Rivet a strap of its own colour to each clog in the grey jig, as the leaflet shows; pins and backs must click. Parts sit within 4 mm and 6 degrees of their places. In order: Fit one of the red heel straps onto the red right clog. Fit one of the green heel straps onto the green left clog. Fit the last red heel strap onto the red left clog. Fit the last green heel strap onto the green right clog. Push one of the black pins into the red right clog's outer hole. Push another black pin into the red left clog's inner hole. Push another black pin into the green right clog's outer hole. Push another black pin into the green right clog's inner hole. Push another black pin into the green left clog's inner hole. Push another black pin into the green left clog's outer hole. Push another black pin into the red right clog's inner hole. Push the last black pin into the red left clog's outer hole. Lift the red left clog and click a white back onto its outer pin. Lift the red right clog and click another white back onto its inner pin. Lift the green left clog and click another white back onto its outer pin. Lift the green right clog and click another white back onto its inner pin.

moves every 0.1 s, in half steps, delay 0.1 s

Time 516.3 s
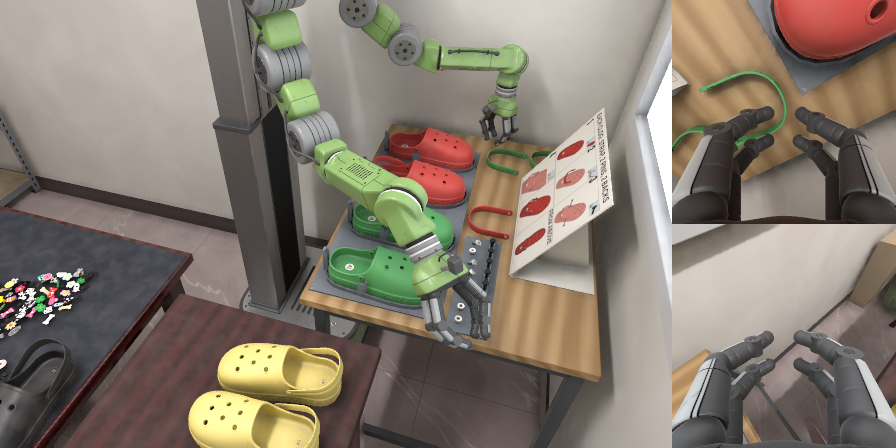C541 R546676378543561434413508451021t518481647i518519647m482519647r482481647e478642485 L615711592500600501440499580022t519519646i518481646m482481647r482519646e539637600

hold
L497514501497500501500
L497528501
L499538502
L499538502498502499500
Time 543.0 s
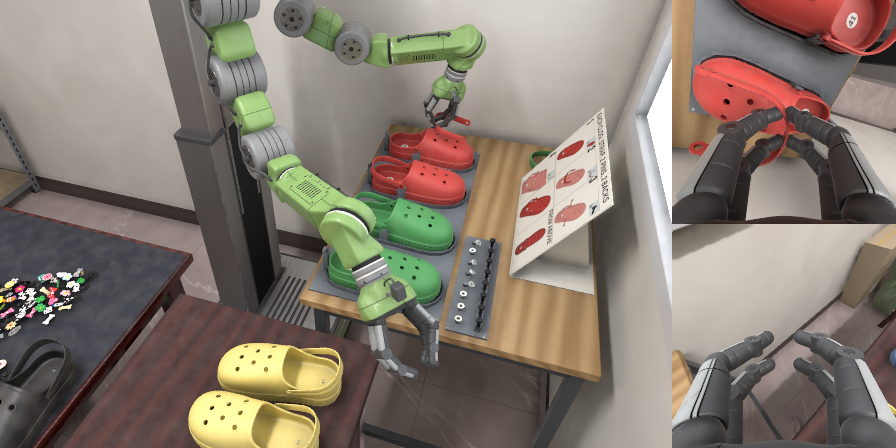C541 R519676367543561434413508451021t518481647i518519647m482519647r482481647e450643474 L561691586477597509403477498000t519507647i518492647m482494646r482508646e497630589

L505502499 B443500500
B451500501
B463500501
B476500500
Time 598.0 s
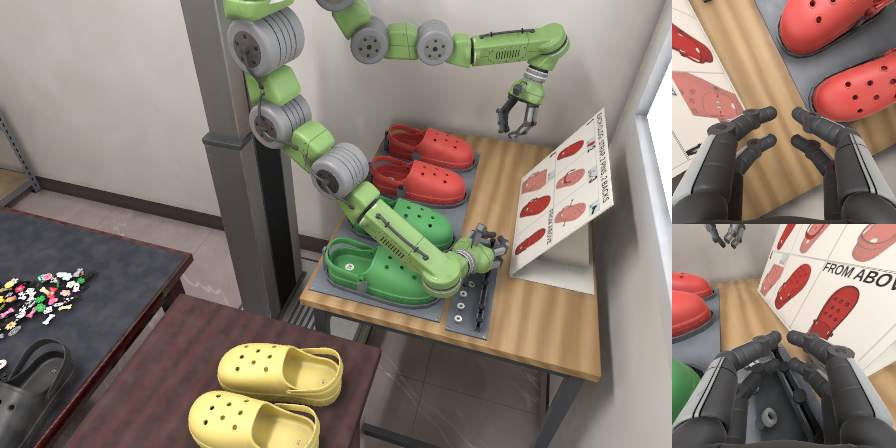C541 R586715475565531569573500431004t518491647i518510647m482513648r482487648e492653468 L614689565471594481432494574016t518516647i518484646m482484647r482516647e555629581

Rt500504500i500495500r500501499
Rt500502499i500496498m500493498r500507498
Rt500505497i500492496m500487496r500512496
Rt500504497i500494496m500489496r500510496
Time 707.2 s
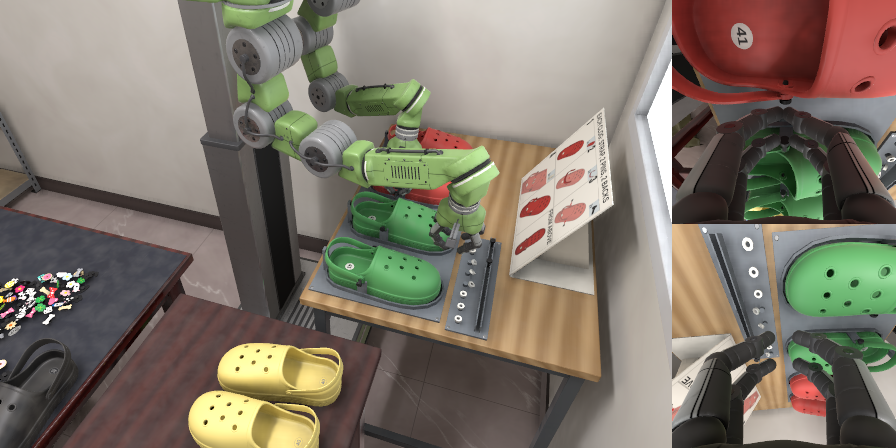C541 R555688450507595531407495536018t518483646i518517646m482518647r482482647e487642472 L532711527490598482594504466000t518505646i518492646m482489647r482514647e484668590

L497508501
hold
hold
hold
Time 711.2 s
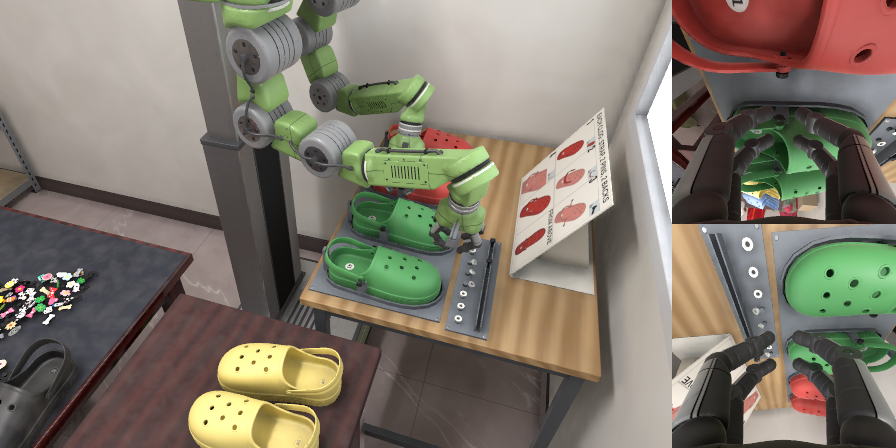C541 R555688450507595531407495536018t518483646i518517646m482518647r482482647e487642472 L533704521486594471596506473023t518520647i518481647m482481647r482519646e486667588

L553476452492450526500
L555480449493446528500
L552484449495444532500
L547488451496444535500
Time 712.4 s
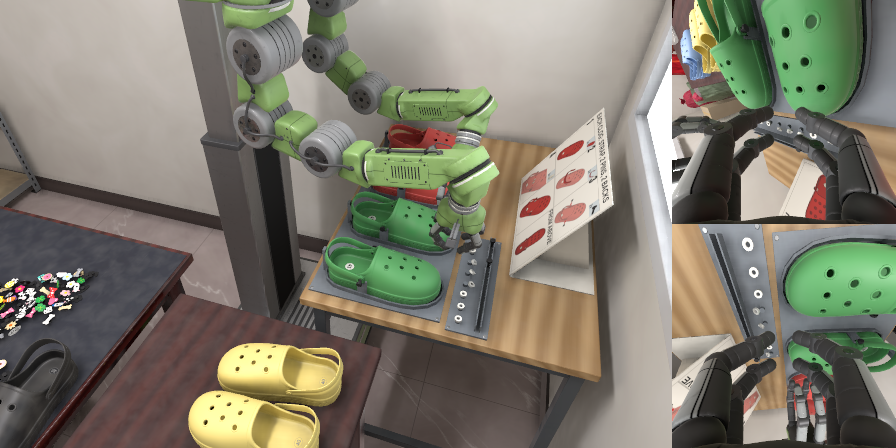C541 R555688450507595531407495536018t518483646i518517646m482518647r482482647e486642472 L561696490472574439537567564024t518520647i518480647m482480647r482520646e513659570

L526504467500450544500
L525506468500452544500
L521508471497454545500
L521510471496452546500
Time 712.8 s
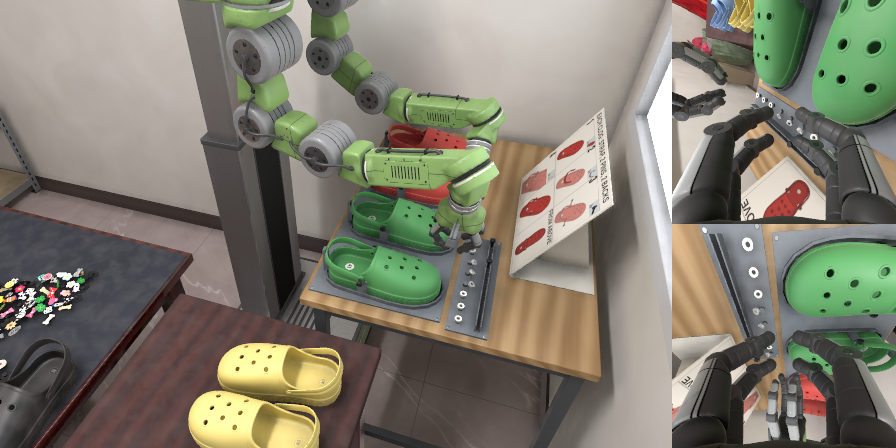C541 R555688450507595531407495536018t518483646i518517646m482518647r482482647e486642472 L567697482473565429489571569024t518520647i518480647m482480647r482520646e518658568

L522510474496454546500
L521512475496454546500
L521514475494454547500
L520516477492454546500
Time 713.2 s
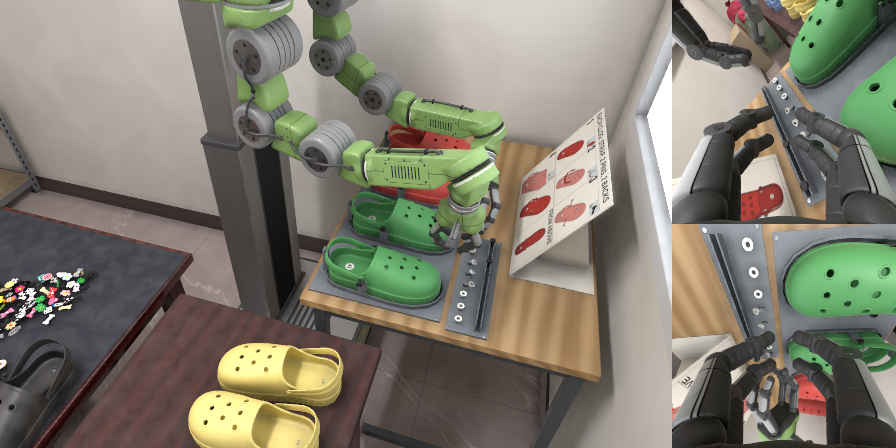C541 R555688450507595531407495536018t518483646i518517646m482518647r482482647e486642472 L572699476478554419443561556024t518520647i518480647m482480647r482520646e520658567

L519516479492454546500
L519518479491456548500
L519520479488456549500
L518520480487458546500
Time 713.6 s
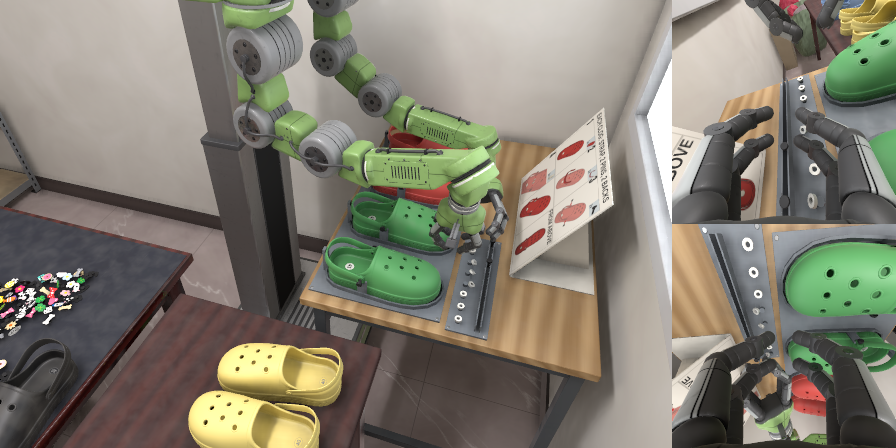C541 R555688450507595531407495536018t518483646i518517646m482518647r482482647e486642472 L577703470489543410411536528024t518520647i518480647m482480647r482520646e520659566

L513518485486462540500
L511516488487466534500
L508512493490476525500
L505506496495486516500
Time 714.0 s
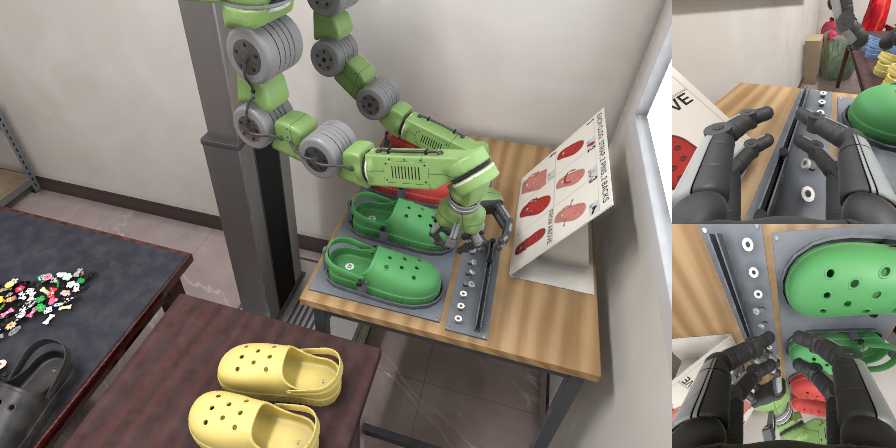C541 R555688450507595531407495536018t518483646i518517646m482518647r482482647e486642472 L582707466504533406400508499024t518520647i518480647m482480647r482520646e518661566

L501502498498492508500
hold
L499498502
hold
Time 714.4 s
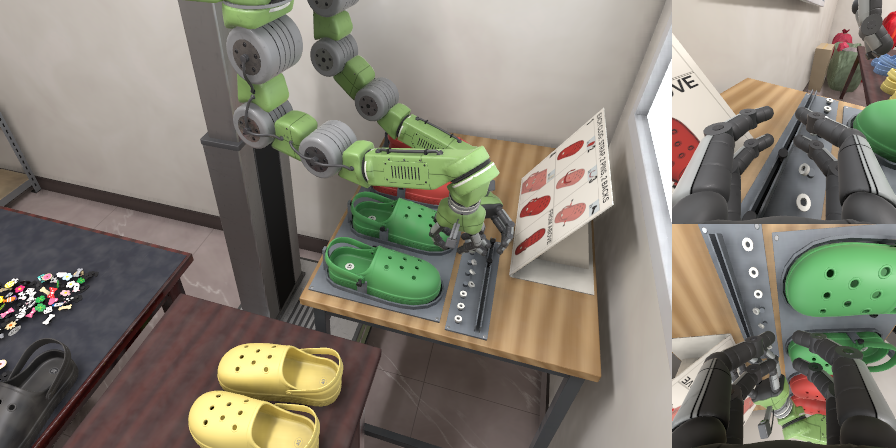C541 R555688450507595531407495536018t518483646i518517646m482518647r482482647e486642472 L583708465508531405400499492024t518520647i518480647m482480647r482520646e518662566

hold
hold
L499506502
L499514502498500499500
L498522503
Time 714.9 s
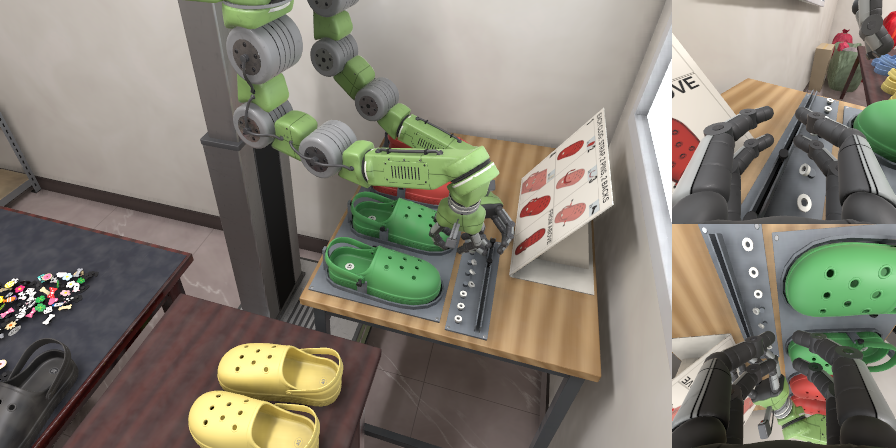C541 R555688450507595531407495536018t518483646i518517646m482518647r482482647e486642472 L583708465508531405400500492024t518520647i518480647m482480647r482520646e518662566

L498524503
L499520502
L499516502
L499510502
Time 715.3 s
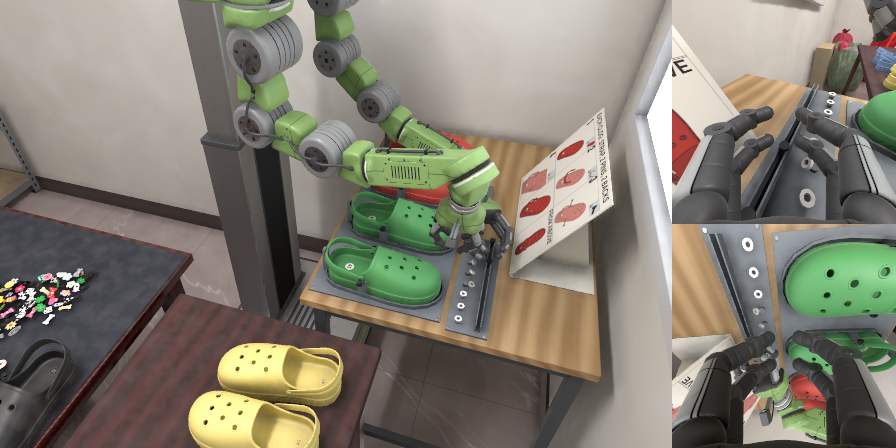C541 R555688450507595531407495536018t518483646i518517646m482518647r482482647e486642472 L583713466508531405400500492024t518520647i518480647m482480647r482520646e519663565

L498506503
hold
hold
Lt500497500i500504500m500503500r500498500
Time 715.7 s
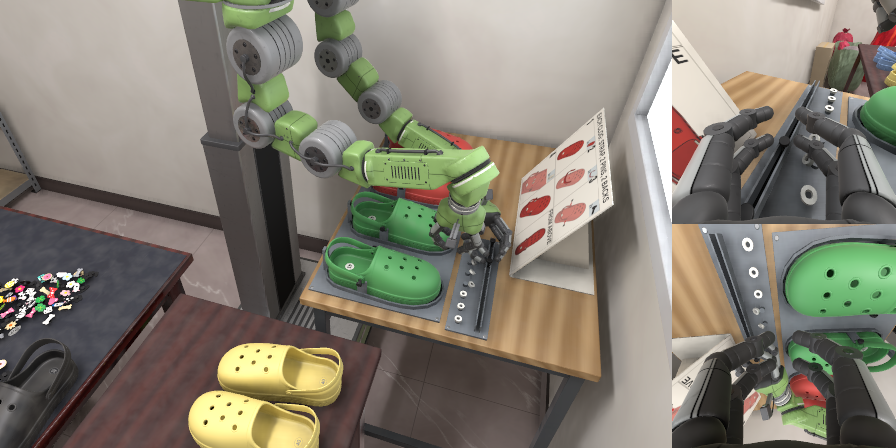C541 R555688450507595531407495536018t518483646i518517646m482518647r482482647e486642472 L583715466508531405400500492024t518520647i518480647m482480647r482520646e520663565

Lt500495500i500506500m500505500r500495500
Lt500495500m500505500
Lt500495500i500506500m500505500r500495500
Lt500495500i500506500m500505500r500495500
Lt500495500i500506500m500505500r500495500
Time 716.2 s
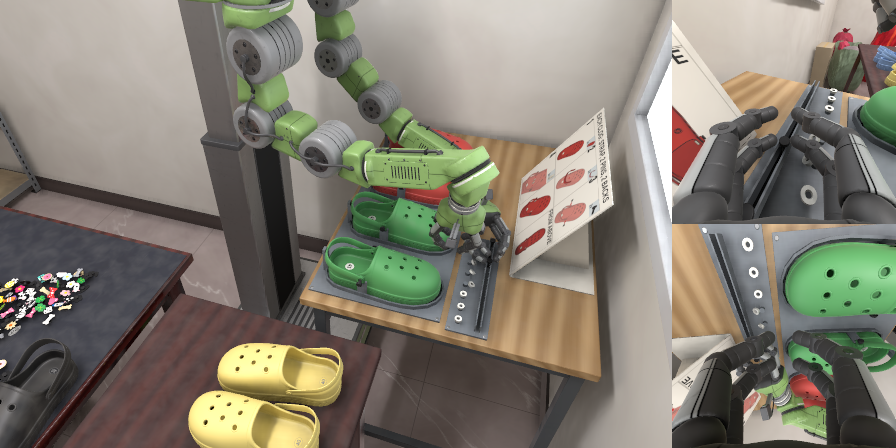C541 R555688450507595531407495536018t518483646i518517646m482518647r482482647e486642472 L583715466508531405400500492013t518514647i518486647m482485647r482515646e520663565

Lt500495500i500506500m500505500r500499500
Lt500495500i500506500m500501500r500501500
Lt500495500m500500499r500500499
Lt500498499i500503498m500505498r500494498
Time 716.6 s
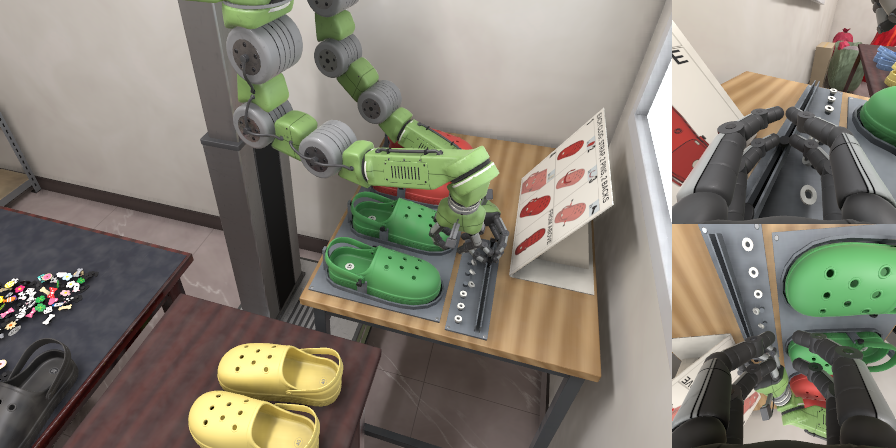C541 R555688450507595531407495536018t518483646i518517646m482518647r482482647e486642472 L583715466508531405400500492000t518508647i518493647m482488648r482515647e519663565

Lt500496497i500508495m500511496r500489496
Lt500497497i500507496m500509497r500491497
Lt500498499i500504498m500507498r500493498
hold
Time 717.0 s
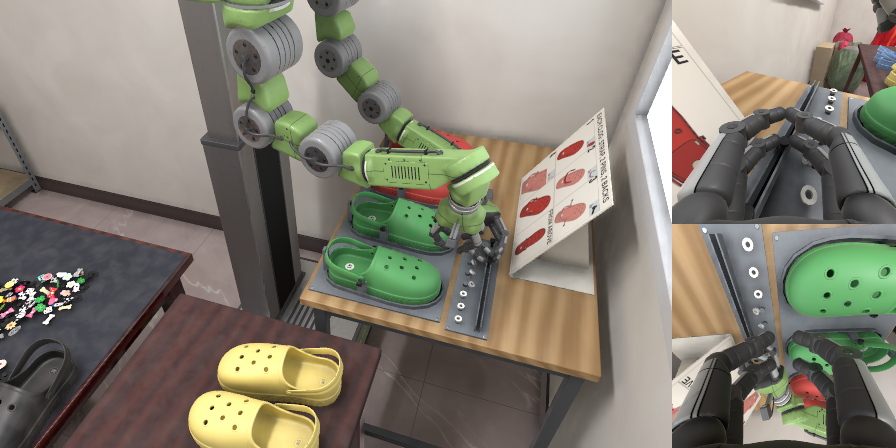C541 R555688450507595531407495536018t518483646i518517646m482518647r482482647e486642472 L583715466508531405400500492000t518507646i518495646m482489647r482514647e520663565

hold
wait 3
L499490502
L499480502
L497472501
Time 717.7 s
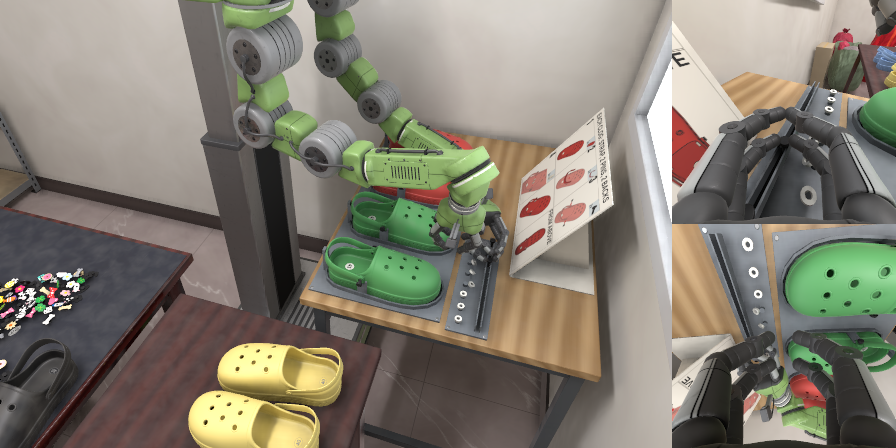C541 R555688450507595531407495536018t518483646i518517646m482518647r482482647e486642472 L583714466508531405400500492000t518507646i518495646m482489647r482514647e519663565

L497466501
L499464502501504494500
L500462504504508489500
L499470506509514480500
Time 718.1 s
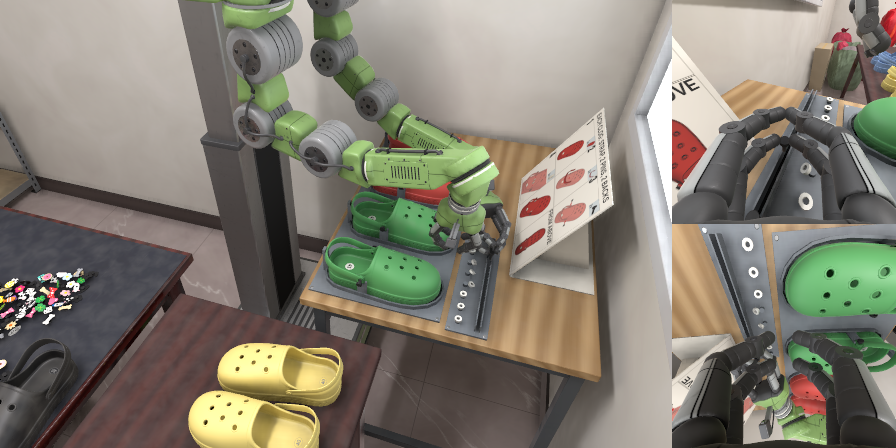C541 R555688450507595531407495536018t518483646i518517646m482518647r482482647e486642472 L583707466507531405400503493000t518507646i518495646m482489647r482514647e518662566

L499476509513520470500
L499484513518528462500
L499492518520532454500
L502496520519534451500
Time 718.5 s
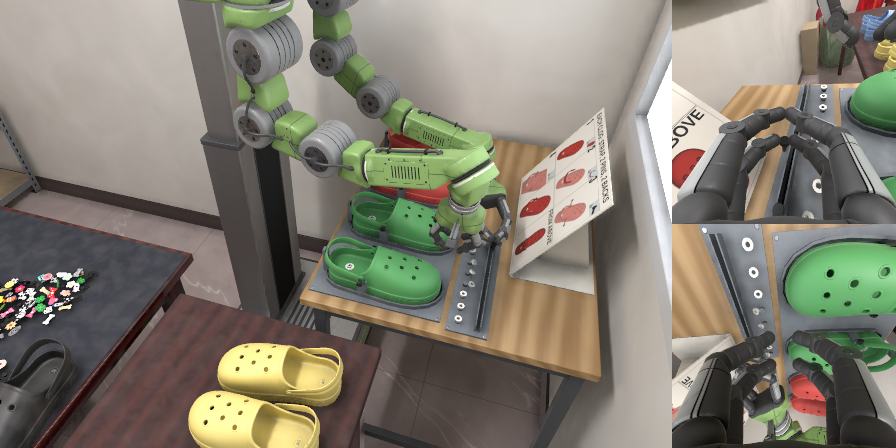C541 R555688450507595531407495536018t518483646i518517646m482518647r482482647e486642472 L582703468500541409404526511000t518507646i518494646m482489647r482514647e519660566

L504498525519536451500
L505498528518538453500
L505500531518540453500
L506500534518540453500
